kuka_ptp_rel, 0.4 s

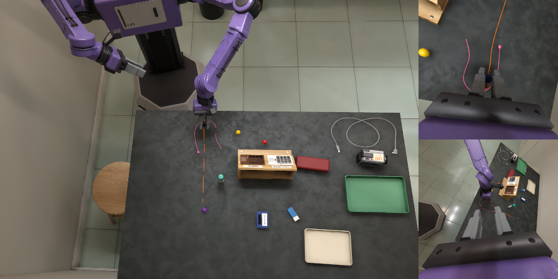R joints 170 10 24 91 45 -66 91, 502 -11 400, 21 69 -69, 83 25 50, 30. L joints -64 137 -128 99 74 48 46, 623 174 71, 49 -19 -85, -6 -98 19, 18. Torso joints 662. Base. Camera 1164 179 1447, -32 0 -95, 18 98 -6

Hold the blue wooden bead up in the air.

R: PTP_REL {A1 0.03, A2 -0.01, A3 0.01, A4 -0.17, A5 0.03, A6 -0.19, A7 0.17}
L: PTP_REL {A1 1.98, A2 -2.99, A3 4.47, A4 -1.34, A5 10.70, A6 3.97, A7 3.44}
L: GRIP(10.5)
SET_torso({t1 -1.1})
